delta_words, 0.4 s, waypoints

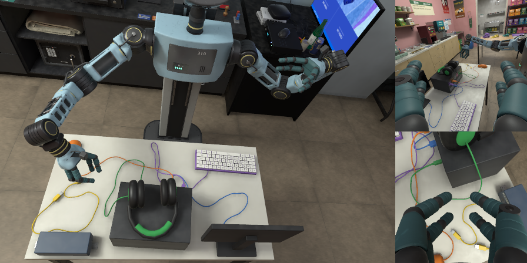R -225 883 384, 53 83 -18, -33 0 -94, 26, tips 19 -21 131, 19 21 131, -19 21 132, -19 -21 131. L 444 601 696, -91 7 -42, -40 14 90, 112, tips 19 66 131, 19 -66 131, -19 -66 131, -19 66 131. Base. Camera 1084, 14 82 56, 99 -17 0

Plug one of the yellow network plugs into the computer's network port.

R left 57 down 53 away 29 tipnear 3 ccw 19 tipleft 14 close 1t499500501i500500500m500500500r500500500 L right 0 tipaway 0 B500500500
